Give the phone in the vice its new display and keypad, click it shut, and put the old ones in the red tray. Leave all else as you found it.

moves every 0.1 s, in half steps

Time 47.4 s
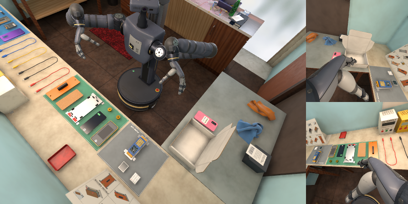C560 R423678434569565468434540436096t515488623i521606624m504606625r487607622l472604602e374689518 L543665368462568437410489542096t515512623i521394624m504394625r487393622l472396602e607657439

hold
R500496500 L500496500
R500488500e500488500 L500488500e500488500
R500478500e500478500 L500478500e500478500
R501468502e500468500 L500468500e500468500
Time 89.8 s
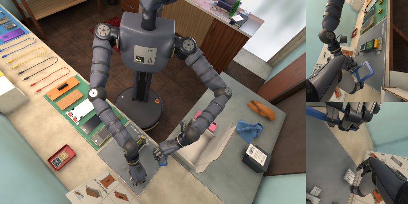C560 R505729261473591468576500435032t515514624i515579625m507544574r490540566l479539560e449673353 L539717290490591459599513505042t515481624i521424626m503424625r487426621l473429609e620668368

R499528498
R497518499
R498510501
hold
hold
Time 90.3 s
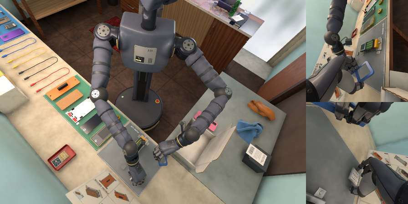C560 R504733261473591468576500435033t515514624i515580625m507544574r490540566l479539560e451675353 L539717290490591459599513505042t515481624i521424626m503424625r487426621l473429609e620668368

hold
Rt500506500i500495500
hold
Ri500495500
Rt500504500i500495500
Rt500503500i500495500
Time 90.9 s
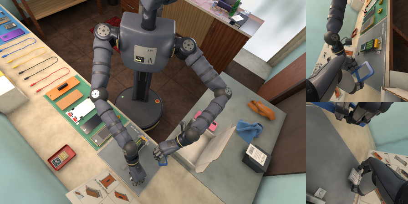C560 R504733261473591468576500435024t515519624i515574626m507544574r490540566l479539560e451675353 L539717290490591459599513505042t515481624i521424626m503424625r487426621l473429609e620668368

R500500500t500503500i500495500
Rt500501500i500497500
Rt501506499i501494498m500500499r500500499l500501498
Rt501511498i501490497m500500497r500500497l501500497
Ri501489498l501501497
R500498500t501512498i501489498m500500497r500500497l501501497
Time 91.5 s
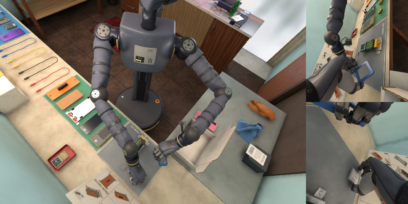C560 R504734261473591468576500435022t515521624i515571625m507544571r490540563l479539557e451675353 L539717290490591460599513505042t515481624i521424626m503424625r487426621l473429609e620668368

R500494500t501511498m500500497r500500497 Lt500460485r501504500
R500480500m500500497l500500498
R499462503m500500497r500500497l500500498
R501452517498498501500
R503450543496500502500m500500497r500501497l500501498e444484498
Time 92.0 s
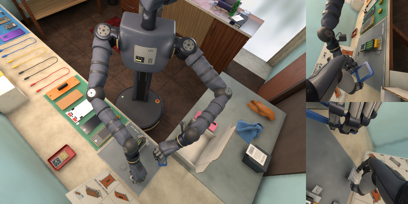C560 R505725264473590467577499436022t515521624i515571625m507544567r491540559l479540554e447673353 L539717290490591460599513505042t513481624i521424626m503423626r487425622l473429609e620668368

R507462570494500501500
R509482593494500501500
R509498607494500501500m500501498r499501498l500501498 Lt504460486m501515495r500506499
R510502608492500502500
R510504608493500503500e463524520
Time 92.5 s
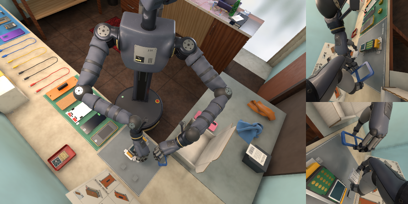C560 R507721290472587459577495436022t515521624i515571625m507545564r490542556l478542551e430676357 L539717290490591460599513505042t514481624i521424626m504423626r487425622l473429609e620668368

R511504608493500503500e473522517
R510506591495502503500e485524516
R507512565496502502500e493520512
R503512539498500501500
R501508517
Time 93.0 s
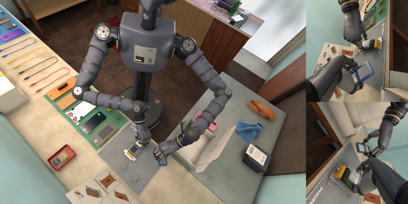C560 R509723308471585456577493436022t515521624i515571625m507545564r490542556l478542551e425682361 L539717290490591459599513505042t514481624i521424626m504423626r487425622l473429609e620668368

hold
hold
hold
Lt504460485
hold
hold
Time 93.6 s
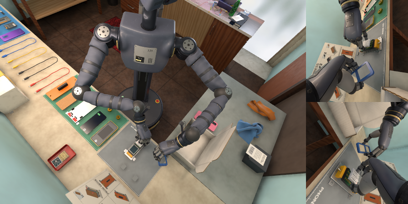C560 R509723308471585456577493436022t515521624i515571625m507545564r490542556l478542551e425682361 L539717290490591459599513505042t514481624i521424626m504424625r487425622l473429609e620668368

R500508500495500504500
R499516498493500508500
R498516501
R498510501
R498506505t500511498m500500499r500501500
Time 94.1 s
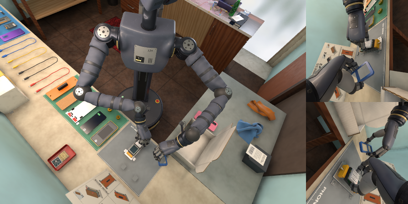C560 R509726308468582453577494436022t515521624i515571625m507545564r490542556l478542551e426683361 L539717290490591459599513505042t514481624i521424626m504424625r487425622l473429609e620668368

R498504510
R501504506511500499500
R501506497522500496500
R499506494527498492500
R497506495523498487500
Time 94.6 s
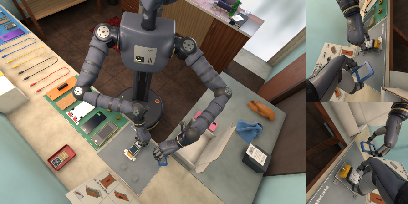C560 R509727308472590466577500436022t514521624i515571625m507545563r490543556l478542551e426682361 L539717290490591459599513505042t514481624i521424626m504424625r487425622l473429609e620668368

R498506496515500489500
R498506496507500492500
R497504499500500496500
R495504503495500498500
hold
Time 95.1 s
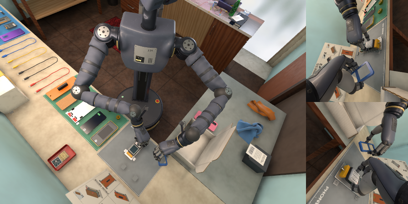C560 R509727308477592468577497436022t514521624i515571625m507545563r490543556l478542551e424683362 L539717290490591459599513505042t514481624i521424626m504424625r487425622l473429609e620668368

R496504502 Lt505460485
hold
R498504501
hold
hold
Rt501505499i501494499 Lt500466489i500520495m501512496r500503500
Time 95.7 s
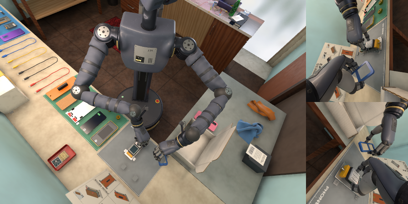C560 R509727308477592468577497436022t514521624i515571625m507545563r490543556l478542551e423683362 L539717290490591459599513505042t517481624i521424626m504424625r487426622l473429609e620668368

R498502501t500499500i500499500 Lt499474493i500516497m501509497r500502500
R498500501t500498500i500501500 Lt498479495i500513498m500508498
Rt500497500i500503500 Lt498482496i500512498m500507498r500502500
R498498501t500496500i500504500 Lt498484497i500510498
R498492501t500496500i500505500m500499503r500499502l500499501 L498500501t499485497i500509498r500501500
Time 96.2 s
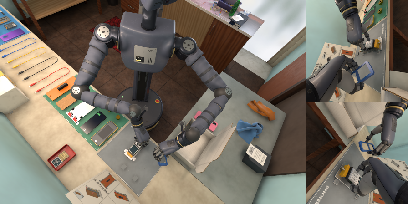C560 R508727309477592468577497436027t514518624i514575625m507545563r490543556l478542551e423683362 L539717290490591459599513505043t515482624i521424625m504424625r487425622l473429609e620668368

R498476501t501497500i501505500m500499506r500497503l501497503 L488500503503506496500t500486498i500508499m500506498
R493462503i500503500m500500507r500498506l501498505e489476492 L477498509506514495500t500487498i500507499
R472460511i500501500m500500506r500499504l500499503 L466498512509520491500t500488498
R446464521499500503500m500500506r500500503l500500502 L456498514510526489500i500506499m500505498
R425474529r500500502l500500502 L450498515511528486500
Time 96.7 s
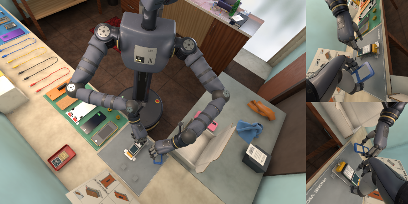C560 R504720310477592468577498436031t515516624i515579625m507544570r490540562l478539555e417678363 L534717292491593465600508494044t514483624i521425625m504424625r487425622l473429609e614668362

R417486535499502503500r500500502 L449500518511530486500m500504499
R415492536r500500502 L450500517511530486500t501488498
R415490536502500504500r500500502l501500502 L450498517511528486500
R417492535502500504500r500500502e425470551 L450498517511528486500
R421492533r500500502e433472554 L450498517511530486500t500489499
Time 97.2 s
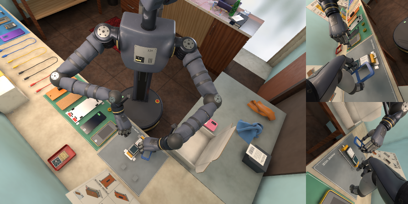C560 R481716320474591467577499436031t515515624i515579625m507544574r490540564l479539558e396673376 L520717298495597477594497467044t515483624i521424625m504424625r487425622l473429609e598666351

R437494526501500502500l500500501e449480546 L450498515511530486500
R458496518l500500501 L450500515511528486500
R479498508 L452502516512528488500
L456504514510526489500
L468516511506518490500
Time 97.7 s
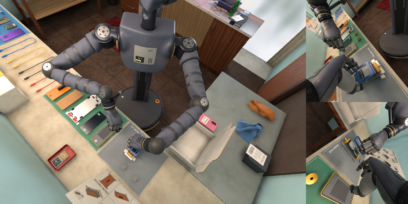C560 R469714325473591468577500436031t515515624i515579625m507544574r490540566l479539559e387670384 L506718303504599489579490440044t515484625i521425625m504424625r487425622l473429609e578663344

L484528508504510494500
L495522503
hold
hold
hold
hold
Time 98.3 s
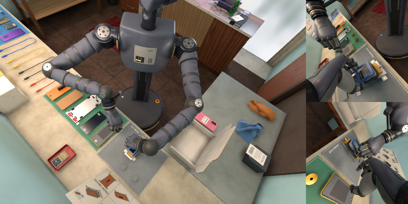C560 R469714325473591468577500436031t515515624i515579625m507544574r490540566l479539559e387670383 L504722304506599490576489436044t515484625i521425625m504424625r487425622l473429609e573664343

L499508503498500501500
L497518504
L497518504498498501500
L498512501
L507506501
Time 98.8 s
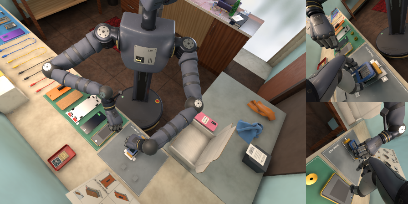C560 R469715325473591468577500436031t515515624i515579625m507544574r490540566l479539559e387670383 L503725304506599489577489437044t515484625i521425625m504424625r487425622l473429609e573666344

L512504501501500502500
L513504498510502511500
L509506496516502519500
L505508497509500518500t502488498i499505500
L504508500497500512500
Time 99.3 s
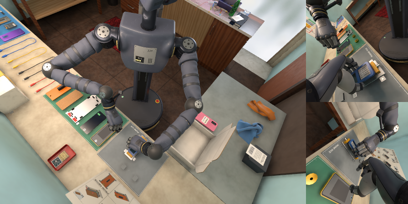C560 R469715325473591468577500436031t515515624i515579625m507544574r490540566l479539559e387670383 L505727304495600496577501436044t514483625i521424625m504424625r487425622l473429609e575670345

L504506503491500509500
L503506501492500506500
L501506502
L496504502
R500500500 L498504501
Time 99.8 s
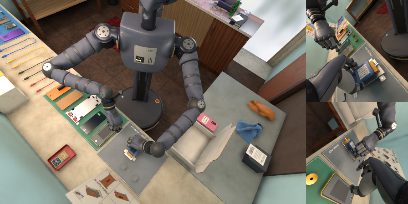C560 R469714325473591468577500436031t515515624i515579625m507544574r490540566l479539559e387670383 L505728304490599491576502435044t515483624i520424626m504424625r487425622l473429609e579671346

L499504498
hold
L500504500
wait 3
Lt500495500i500503500m500502500r500501500
L500502500t500499500i500500501m500501500r500500501
Lt500501500i500498500m500498500r500498500l500498500
L500498500t500502500i500497500m500497500r500497500l500497500
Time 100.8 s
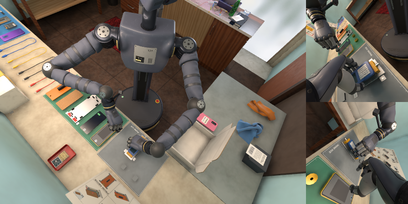C560 R469714325473591468577500436031t515515624i515579625m507544574r490540566l479539559e387670383 L505728304490599491576502435047t515485624i521423626m504423625r487424622l473428609e579671346

L498484501t500504500i500496499m500496500r500496499l500495500
L495470503502500499500t500504500i500495500m500496500r500494500l500491500
L480474509508500494500i500497500
L467488518513500489500t500501500i500499500l500493500
L467504518513500489500
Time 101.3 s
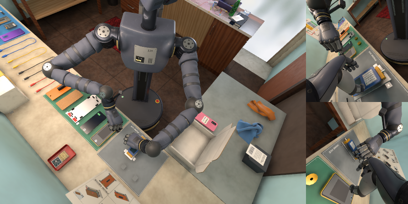C560 R469714325473591468577500436031t515515624i515579625m507544574r490540566l479539559e387670383 L500723307495600498576502436055t515488624i521418626m503418625r487418622l472417610e574668345

L473514513510500493500
L486518507506500495500r501500499
L497520504
L501526502
L502532499t500496500
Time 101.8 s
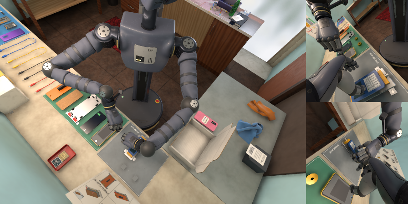C560 R469714326473591468577500436031t515515624i515579625m507544574r490540566l479539559e387670383 L497725309499600501577501436058t515492624i521418626m503418625r488418621l472416610e569669344

L502536499t500495500
L504538500t499494501
L504538500t499493501
L506536499t499491501
L506526499
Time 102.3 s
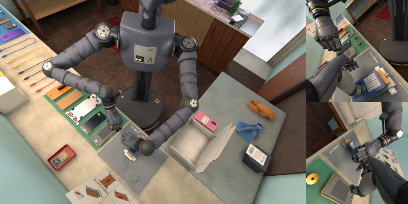C560 R469714326473591467577500436031t515515624i515579625m507544574r490540566l479539559e387670383 L497725309501600498577498436059t516492624i521418626m503418625r488418621l472416610e568668344

L506516499t499490501
L504504500t499490501
L504494500t499491500
L511490495
L524490484t500499500
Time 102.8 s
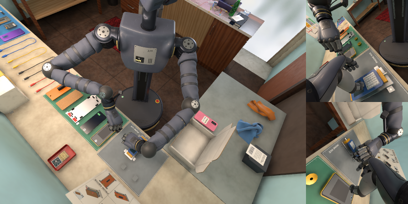C560 R469714325473591468577500436031t515515624i515579625m507544574r490540566l479539559e387670383 L499724307499600501577501436048t514482625i521418626m503418625r488418621l472416610e570668344

L534498479t501505500
L534510479t501506500
L523522487
L507528497
L498518501
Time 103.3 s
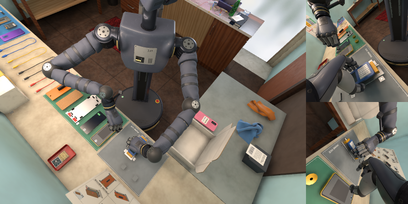C560 R469714325473591468577500436031t515515624i515579625m507544574r490540566l479539559e387670383 L505728304498600502577502436054t515488625i521418626m503418625r488418621l472416610e570669344

L498506501
hold
hold
Lt500495500i500505500m501505500r500505500l500503500
hold
Li500505500m500505500r500505500l500503500
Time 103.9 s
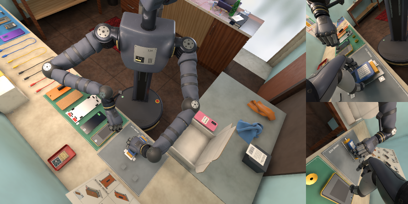C560 R469714325473591468577500436031t515515624i515579625m507544574r490540566l479539559e387670383 L505728304498600502577502436047t515484625i521422626m504422625r488422621l472419610e570669345

Lt500496500i500501500m500501500r500505500l500503500
Lt500500499i500501500r500506500l500505500
L502500499t500492498i500505499m500502499r500501500l500506500
Lt501483497i500510498m500505499r500501500
Lt501478496i500512498m500506499r500503500
Lm500506499
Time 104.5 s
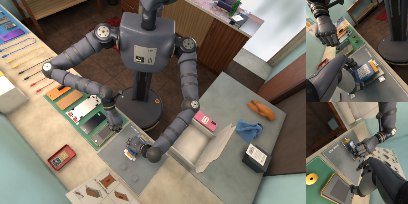C560 R469714325473591468577500436031t515515624i515579625m507544574r490540566l479539559e387670383 L505728304498600502576502436043t515481624i521423625m504423625r488423622l472426610e570669345

L502498499t501479496i500513498m500508499r500504499l500502500
L500496500
hold
Lm500507498
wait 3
L502498499t501489498i500506499m500504499r500502500
L502500499t499500500i500501500m500500501r500501500
Lt500502500i500499500m500499500r500498500l500498500
L500502500t500503500i500498500m500497500r500497500l500497500
Lt500503500i500496500m500496500r500496500l500495500
L501500502t500508500i500492500m500492500r500493500l500488500
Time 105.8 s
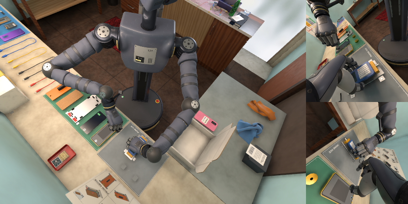C560 R469714325473591468577500436031t515515624i515579625m507544574r490540566l479539559e387670383 L505728304498600502577502436049t515484624i521420626m504420626r488420622l472424610e570669345

L501494502t500514500i500486500m500487500r500487500l500483498
L500488500i500490500m500490499r500490500l500486498
L500474500
L502462504498500501500l500497499
L507452514489500505500
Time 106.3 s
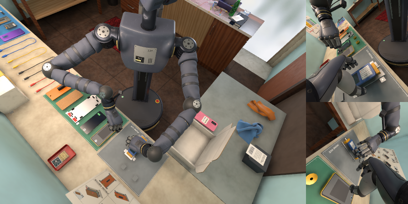C560 R469715325473591468577500436031t515515624i515579625m507544574r490540566l479539559e387670383 L505723304498600501577502436075t515498624i521408626m504408625r488408622l472407608e572667344

L513450527482500509500
L520458537477500513500
L522466541476500514500
L520470542473500513500
L517472541473502513500
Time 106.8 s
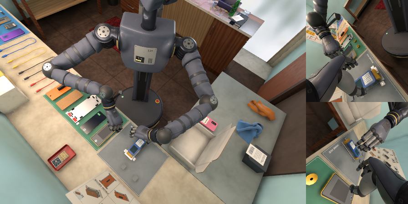C560 R469714325473591468577500436031t515515624i515579625m507544574r490540566l479539559e387670383 L509713311489598482577497436075t515499624i521408626m504408625r488408622l472408608e595665350

L515476535481502511500
L509484524486500509500
L503492512
L502498504498500501500
hold
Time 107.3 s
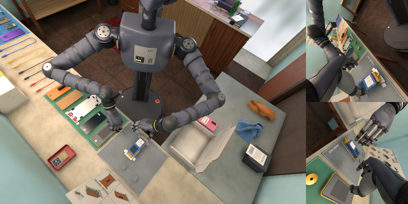C560 R469714325473591468577500436031t515515624i515579625m507544574r490540566l479539559e387670383 L512708318482593468577493437075t515499624i521408626m504408625r488408622l472408608e605664354

hold
hold
hold
hold
hold
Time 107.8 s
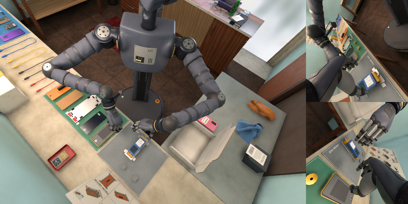C560 R469714325473591468577500436031t515515624i515579625m507544574r490540566l479539559e387670383 L512708318482593468577493437075t515499624i521408626m504408625r488408622l472408608e605664355

hold
hold
hold
hold
hold
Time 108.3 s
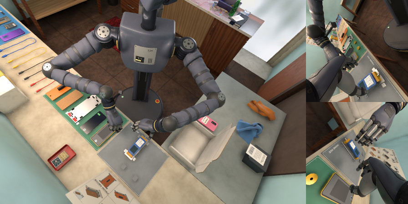C560 R469714325473591468577500436031t515515624i515579625m507544574r490540566l479539559e387670383 L512708318482593468577493437075t515499624i521408626m504408625r488408622l472408608e605664354

done
